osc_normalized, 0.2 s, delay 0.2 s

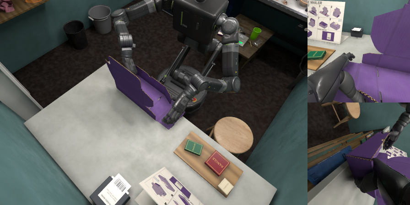R 622 -107 880, 62 -18 -76, -3 97 -25, 3, tips 14 39 123, 16 58 124, 4 56 123, -12 52 119, -28 57 109. L 633 195 893, 28 -58 -76, -92 -39 -4, 96, tips 15 35 106, 21 -128 108, 4 -128 110, -13 -129 107, -29 -121 88. Base. Camera 1083 430 1804, -41 -29 -86, -61 80 2

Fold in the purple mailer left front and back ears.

[-0.001, -0.002, 0.000, 0.000, 0.000, 0.000, 1.00, -0.010, 0.001, 0.006, 0.000, 0.000, 0.000, 0.003, 0.000, 0.006, 0.000, 0.000, 0.000, 0.001, -0.006, 0.000, 0.012, -0.090, 0.015, -0.025, -0.005, -0.143, -1.00, 0.001, -0.001, -0.002, 0.000, -0.007, 0.002, 0.000, -0.002, 0.004, 0.000, 0.001, 0.002, 0.002, -0.003, -0.001, 0.000, 0.000, 0.000]
